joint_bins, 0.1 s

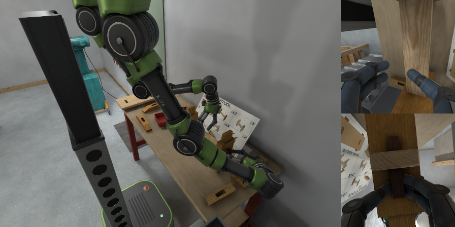R joints 50 21 47 73 -96 147, 446 -369 179, -7 96 -27, -100 -6 3, 11, tips 0 -15 145, 12 14 147, -12 13 147. L joints -45 26 78 -2 -85 -142, 431 -197 231, -43 -9 -90, 89 -19 -40, 30, tips 0 24 145, 12 -23 146, -12 -24 147. Torso joints 797. Base. Camera -103 -712 833, 43 70 -57, 84 -54 -2

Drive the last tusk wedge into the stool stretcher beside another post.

128 128 128 128 128 128 1 128 128 128 128 128 128 128 128 128 128 128 128 128 128 128 62 128 128 128 128 128 128 128 128 128 128 128 128 128
